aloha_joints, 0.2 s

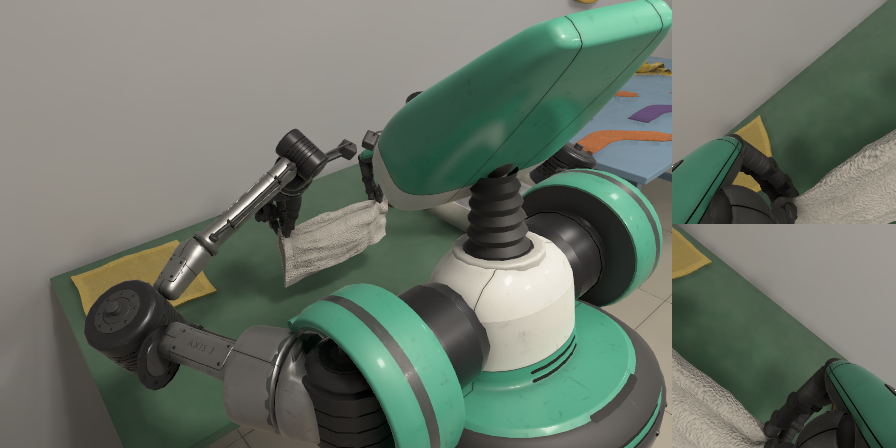R joints 84 58 -51 127 63 -97 59, 484 -178 209, 0 0 -100, 100 -2 0, 0, tips 16 33 124, 24 47 125, 6 47 125, -10 43 56, -22 41 51. L joints 94 32 -64 117 56 -103 71, 491 39 206, 1 0 -100, -100 2 -1, 0, tips 15 -46 122, 21 -59 127, 6 -62 123, -10 -43 56, -22 -42 51. Torso joints 185. Base. Camera -186 420 694, 68 -50 -53, -61 -79 -4
[1.638, 0.563, -1.124, 2.051, 0.977, -1.806, 1.244, 0.00, 0.015, -0.046, 0.122, 0.021, -0.059, 0.127, 0.006, -0.062, 0.123, -0.010, -0.043, 0.056, -0.022, -0.042, 0.051, 1.472, 1.010, -0.895, 2.219, 1.099, -1.702, 1.030, 0.00, 0.016, 0.033, 0.124, 0.024, 0.047, 0.125, 0.006, 0.047, 0.125, -0.010, 0.043, 0.056, -0.022, 0.041, 0.051, 0.185, 0.000, 0.000, 0.000]

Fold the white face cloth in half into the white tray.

[1.638, 0.566, -1.123, 2.053, 0.978, -1.808, 1.244, 0.00, 0.019, -0.074, 0.106, 0.020, -0.037, 0.117, 0.006, -0.055, 0.120, -0.010, -0.044, 0.056, -0.022, -0.042, 0.051, 1.471, 1.012, -0.893, 2.220, 1.099, -1.701, 1.029, 0.00, 0.020, 0.068, 0.108, 0.018, 0.031, 0.117, 0.004, 0.030, 0.114, -0.010, 0.044, 0.056, -0.021, 0.041, 0.052, 0.185, -0.003, -0.047, 0.002]
